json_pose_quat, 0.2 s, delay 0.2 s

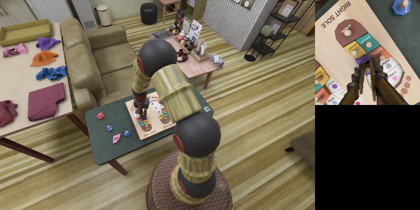R 543 -22 72, 0 0 -100, 64 76 0, 10. Base. Camera 40 155 967, 49 -28 -83, -50 -87 0
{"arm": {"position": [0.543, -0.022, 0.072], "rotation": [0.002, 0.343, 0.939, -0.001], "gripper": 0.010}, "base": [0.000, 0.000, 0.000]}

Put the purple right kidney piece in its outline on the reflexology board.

{"arm": {"position": [0.544, -0.024, 0.071], "rotation": [0.001, 0.343, 0.939, -0.002], "gripper": 0.007}}
